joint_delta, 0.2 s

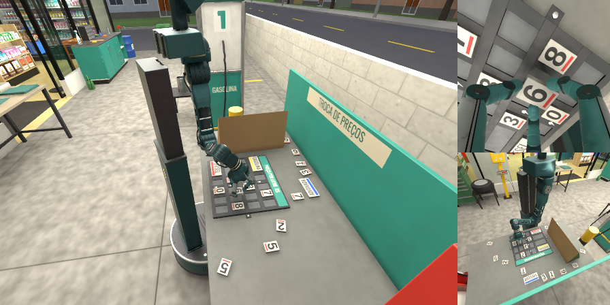R joints 98 4 114 40 -104 117, 101 -330 56, 0 0 -100, -94 34 0, 42, tips 0 -28 152, 26 15 152, -26 15 152. Torso joints 766. Base. Camera -264 -940 819, 37 71 -60, 88 -48 -2

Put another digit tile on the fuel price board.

R501502503501496503485t500504499i492498498m508498498 T496 B500500500
